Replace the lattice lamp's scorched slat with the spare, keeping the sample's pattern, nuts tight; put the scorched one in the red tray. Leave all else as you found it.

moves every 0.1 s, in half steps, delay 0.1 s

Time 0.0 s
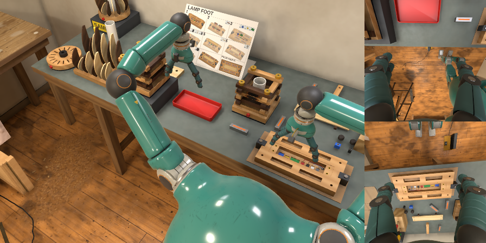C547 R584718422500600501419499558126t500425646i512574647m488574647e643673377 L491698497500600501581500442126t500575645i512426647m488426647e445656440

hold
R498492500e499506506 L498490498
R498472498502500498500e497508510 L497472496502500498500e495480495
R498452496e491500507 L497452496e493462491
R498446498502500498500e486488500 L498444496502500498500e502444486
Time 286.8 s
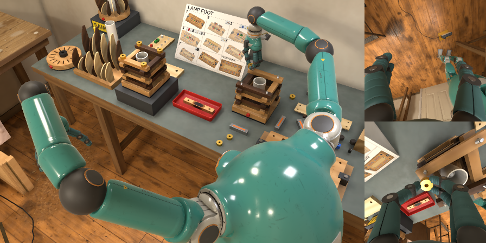C547 R567722549500600500547500412015t500484645i512516646m488517646e614671491 L402685398500600501585500553126t500575645i512426647m488426647e443638335

R511514507
R502514502
R500514500500502498500
R500510500500518498500
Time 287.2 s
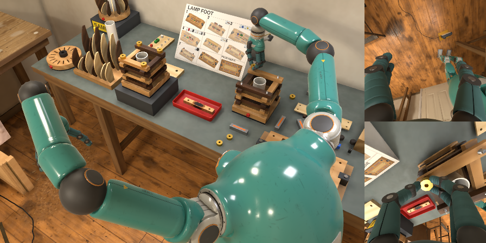C547 R570725551500600500547500412015t500484645i512516646m488517646e614672491 L402685398500600501585500553126t500575645i512426647m488426647e443638335

R500504500502542500500
R500502500502574500500e502494498
R502502500500602500500
R502502500500614500500
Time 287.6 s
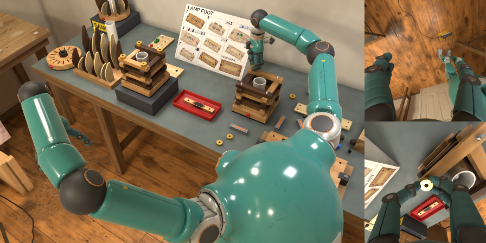C547 R570726551500600500518500402015t500484645i512516646m488516646e615672491 L402685398500600501585500553126t500575645i512426647m488426647e443638335

R502502500500616500500e500494498
R500502498500616500500
R500502498500618498500
R500502500500618498500e498492498
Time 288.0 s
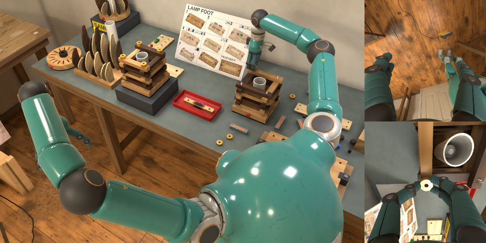C547 R571726551500600500438500422015t500484645i512516646m488516646e615671490 L402685398500600501585500553126t500575645i512426647m488426647e443637335

R500502500502616500500
R500502498502616500500
R500502500500616500500
R500502500500616500500e498490498
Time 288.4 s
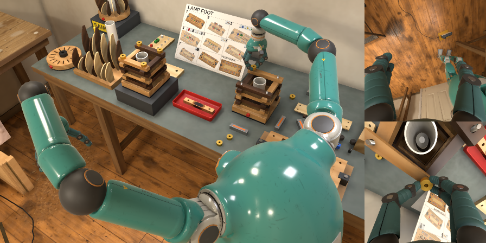C547 R571726550500600500400500497015t500484645i512516646m488516646e615670490 L402685398500600501585500553126t500575645i512426647m488426647e443638335

R500502500502616498500
R500502500500616498500
R500502500500616500500t500515493i500489495m500487495
R500502500502618500500t500517492i500487495m500486494e498490500
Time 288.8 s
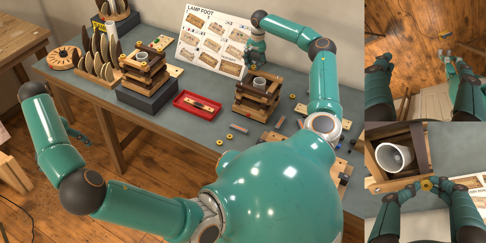C547 R571726550500600500433500574015t500484645i512516646m488516646e615669490 L402685398500600501585500553126t500575645i512426647m488426647e443638335

R500502500502618500500
R500502500500618500500
R500502502500616500500
R500502502500616498500e492490499
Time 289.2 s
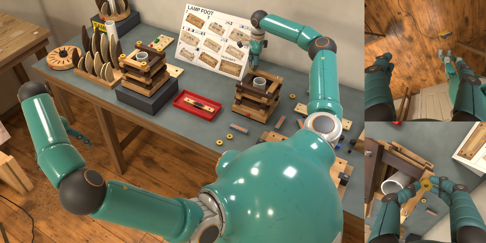C547 R570726550500600500514500599015t500484645i512516646m488516646e615667490 L402685398500600501585500553126t500575645i512426647m488426647e443638335

R500502502500616500500
R500502502500618500500
R500502502502616500500
R502502502502616498500e494490497
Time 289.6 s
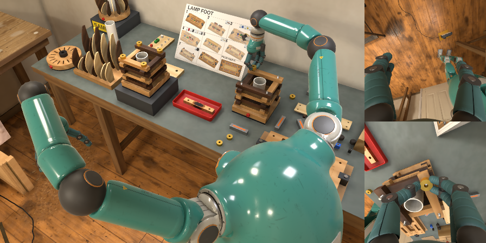C547 R570726550500600500584500554015t500483645i512515646m488516646e613666490 L402685398500600501585500553126t500575645i512426647m488426647e442638335

R502502502500616500500
R502502502500616500500t500519492m500485495
R502502502500610500500e494492499
R502502500500568500500
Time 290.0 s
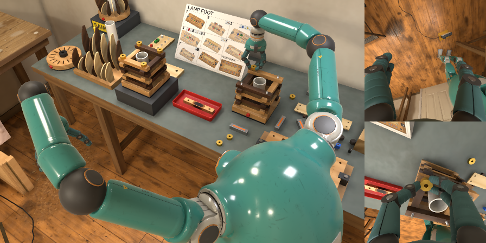C547 R570727550500600500596500471015t500483645i512515646m488516646e612665489 L402685398500600501585500553126t500575645i512426647m488426647e443637335

R500502500500524500500
R500502500500504500500
hold
Rt500514495i500490497m500489496
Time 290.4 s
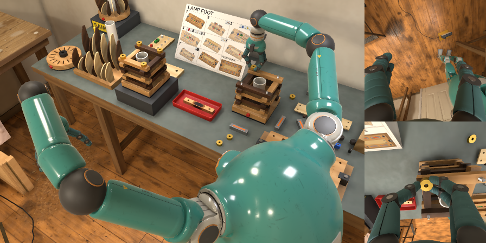C547 R570727551500600500582500443015t500484645i512515646m488516646e612664489 L402685398500600501585500553126t500575645i512426647m488426647e443638335

R502502500500500500500t500505498i500497499m500496499
R502502500500502500500t500499500i500501500m500501500
R502502500500496500500t500498500i500502500m500502500
R500500500500482500500t500497500i500503500m500503500
R500500500500444500500t500497500i500504500m500504500
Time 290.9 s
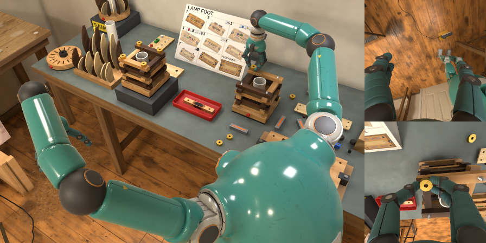C547 R570727551500600500582500443019t500481645i512517646m488518647e612664489 L402685398500600501585500553126t500575645i512426647m488426647e443638335

R500498498500408500500t500495500i500505500m500505500
R500498498500392500500t500497500e504504500
R498498498498388500500t500498500m500502500
R498498498498386500500
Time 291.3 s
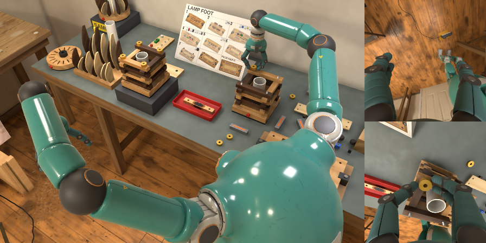C547 R570726550500600500600500497029t500477645i512522646m488523647e613665489 L402685398500600501585500553126t500575645i512426647m488426647e443638335

R500502500498388500500e504506498
R500500500500390502500
R500500498500388502500
R502500498500388500500e504504500
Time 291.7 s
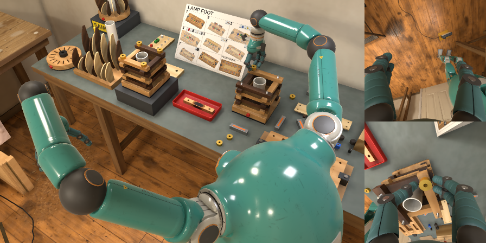C547 R570726550500600500569500572030t500476645i512523646m488523647e614666490 L402685398500600501585500553126t500575645i512426647m488426647e443638335

R502500500500388500500
R500498500498386500500
R502502500498388500500
R500502500500388500500e502500500
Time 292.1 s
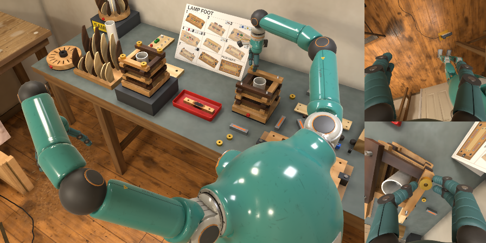C547 R570726550500600500493500600030t500476645i512523646m488523647e614668490 L402685398500600501585500553126t500575645i512426647m488426647e443637335

R502500502500388500500
R502498500498388500500
R500500500498388500500
R500502502500388500500
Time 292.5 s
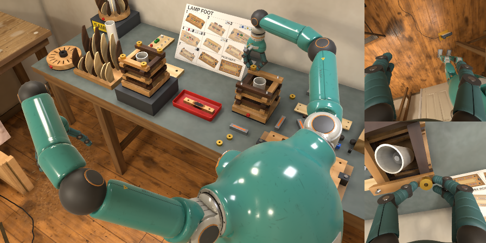C547 R571726550500600500421500562030t500476645i512523646m488523647e615669490 L402685398500600501585500553126t500575645i512426647m488426647e443638335

R500502502500388500500e500502500
R500500502498388500500
R500500502498386500500
R500502500498388500500
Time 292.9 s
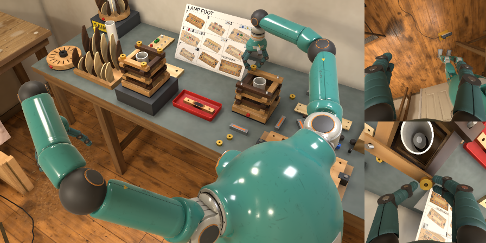C547 R571726550500600500401500483030t500476645i512523646m488523647e615670490 L402685398500600501585500553126t500575645i512426647m488426647e443637335

R500500502500388502500e502500500
R500500502500388502500
R498502500500388500500
R498502500500388500500
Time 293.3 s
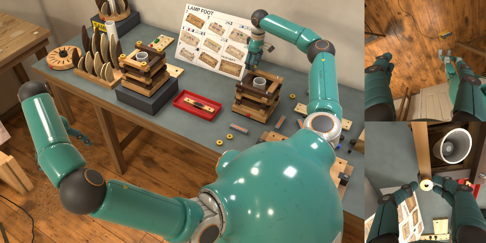C547 R571726551500600500447500415030t500476645i512523646m488523647e615671491 L402685398500600501585500553126t500575645i512426647m488426647e443637335

R498504500500394500500t500504500i500496500m500496500e498502504
R498502500500428500500t500512500i500488500m500488500
R500500500500466500500t500509500i500492500m500491500
Rt500504499i500497499m500497499
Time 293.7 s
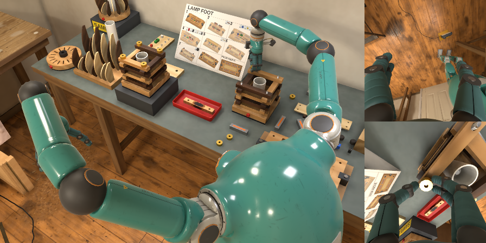C547 R570727551500600500515500401022t500480646i512519647m488519647e615672491 L402685398500600501585500553126t500575645i512426647m488426647e443638335

R500500500500510500500t500510494i500493496m500494496
R500502500500550500500t500512494i500491496m500492496
R502500500500590500500
R502498498500610500500t500512495i500490497m500490497e500492498
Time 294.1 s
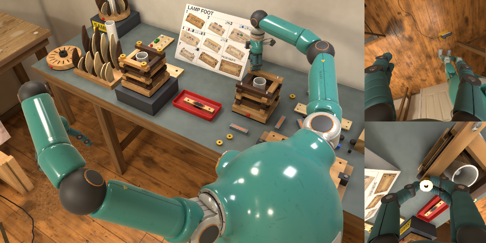C547 R570727551500600500504500400017t500483645i512517646m488517646e615672491 L402685398500600501585500553126t500575645i512426647m488426647e443638335

R502498498500612500500
R500498498500614498500
R500498498500614498500
R500498498502614500500e500490500
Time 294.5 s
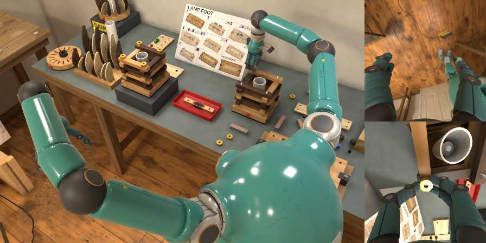C547 R571727551500600500429500429016t500483645i512516646m488516646e615672491 L402685398500600501585500553126t500575645i512426647m488426647e443638335

R500498498502614500500
R500498498502614500500
R500500500500614500500e498492498
R500500500500614500500
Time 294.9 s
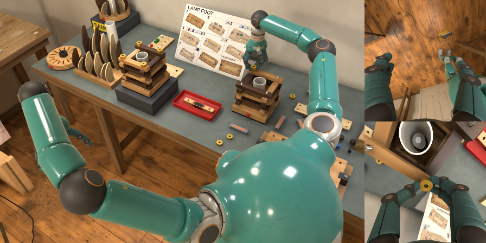C547 R571727550500600500400500506016t500483645i512516646m488516646e615670490 L402685398500600501585500553126t500575645i512426647m488426647e443638335

R500498500500614498500
R500498500500614500500t500513495m500491497
R498500500502614500500e498490498
R498500500502614498500t500515494i500489496m500490496
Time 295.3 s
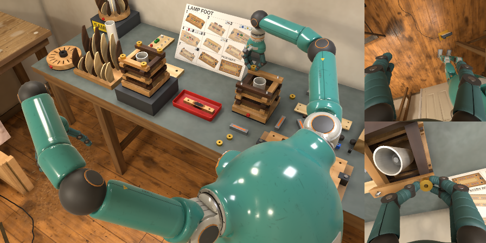C547 R571727550500600500438500579016t500483645i512516646m488516646e615669490 L402685398500600501585500553126t500575645i512426647m488426647e443638335

R500498500500614498500t500517493i500488496m500489496
R500500500500614500500t500515494i500489496m500490496
R500500502502614500500t500514495i500490497m500491497e498490498
R500498502502614500500t500516494i500489496m500489496
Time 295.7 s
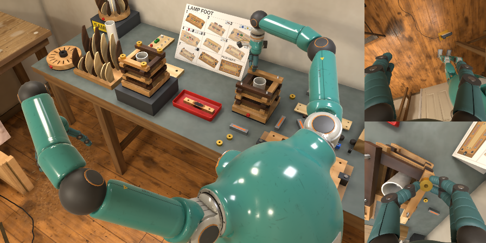C547 R570727550500600500518500598016t500483645i512516646m488516646e614668490 L402685398500600501585500553126t500575645i512426647m488426647e443637335

R500498502500614500500t500514495i500490497m500491497
R500500502500614500500t500516493i500489496m500489496e494492499
R500500502500614498500t500518492i500487495m500488495
R500500502502614498500t500519492m500487495
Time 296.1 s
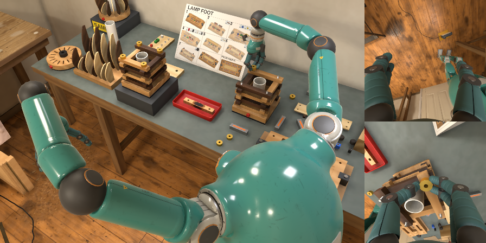C547 R570727550500600500586500551016t500483645i512516646m488516646e613666489 L402685398500600501585500553126t500575645i512426647m488426647e443638335

R502500502502614500500t500516493i500489496m500489496
R502498502502614500500t500513495i500491497m500491497e496490498
R502500502500606500500t500510496i500493497m500493498
R502500500500568500500t500504499i500497499m500497499
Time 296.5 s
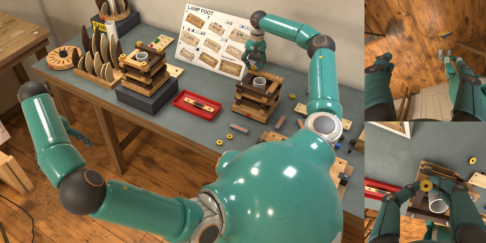C547 R570727550500600500595500469016t500483645i512516646m488516646e613665489 L402685398500600501585500553126t500575645i512426647m488426647e443638335

R502500500500528500500t500499500i500501500m500501500
Rt500498500i500502500m500502500
Rt500497500i500503500m500503500
Rt500496500i500504500m500504500
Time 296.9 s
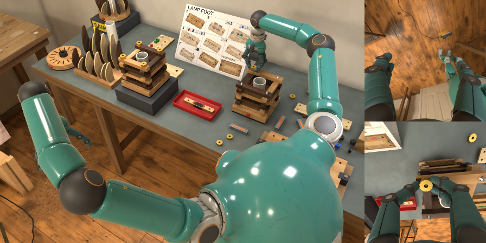C547 R570727551500600500581500441020t500481646i512517646m488518647e612664489 L402685398500600501585500553126t500575645i512426647m488426647e443637335

Rt500496500i500505500m500505500
hold
R500498500500494500500m500502500
R500498500500484500500
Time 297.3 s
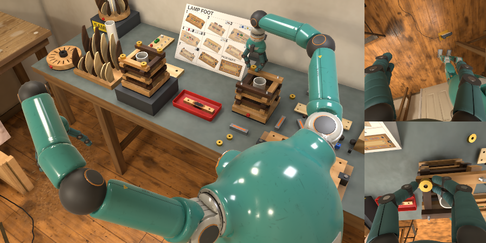C547 R570727551500600500581500442029t500477646i512522646m488522647e612664489 L402685398500600501585500553126t500575645i512426647m488426647e443637335

R500498500500450500500
R498498498498412500500e500502500
R498498498498392500500
R498498498500390500500
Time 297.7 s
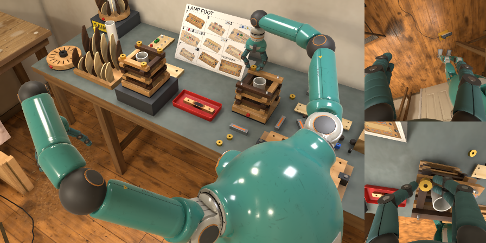C547 R570727550500600500597500475030t500476646i512523646m488523647e613665489 L402685398500600501585500553126t500575645i512426647m488426647e443638335

R500498498500390500500e506502499
R502500498498388500500
R500500500498386502500
R500500500500388502500e504504500
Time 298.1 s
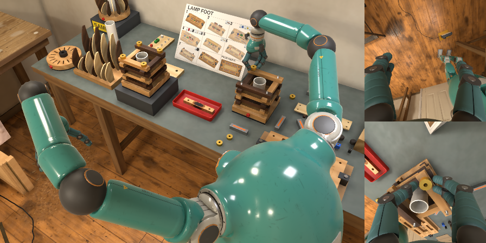C547 R570726550500600500584500554030t500476646i512523646m488523647e613666489 L402685398500600501585500553126t500575645i512426647m488426647e443638335

R500500500500388500500
R500498498500388500500
R502502498498388500500
R502500500498388500500e502504500
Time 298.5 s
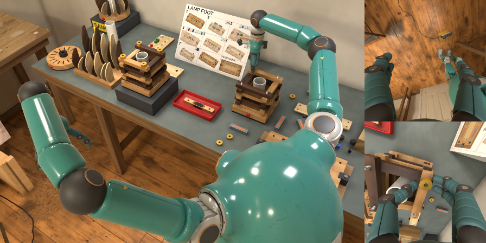C547 R570726550500600500516500599030t500476646i512523646m488523647e614667490 L402685398500600501585500553126t500575645i512426647m488426647e443637335

R502500500500388500500
R500498502500388502500
R502498502498388500500e500506500
R502500502498388500500
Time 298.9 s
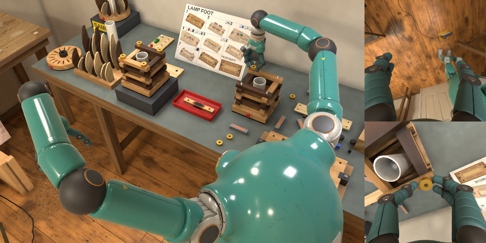C547 R570726550500600500437500578030t500476646i512523646m488523647e615669490 L402685398500600501585500553126t500575645i512426647m488426647e443638335

R500500500500388500500
R500502500500388500500e502502500
R500500502500388500500
R500498502498388500500
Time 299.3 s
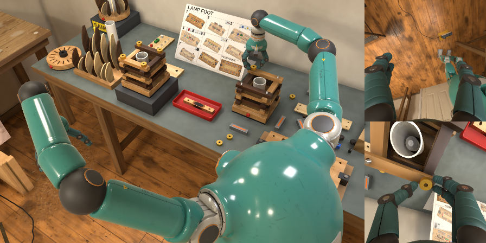C547 R571726550500600500400500506030t500476646i512523646m488523647e615670490 L402685398500600501585500553126t500575645i512426647m488426647e443638335

R500500500498386500500
R498502502500386500500e500502500
R500500502500388500500
R500500500498390500500
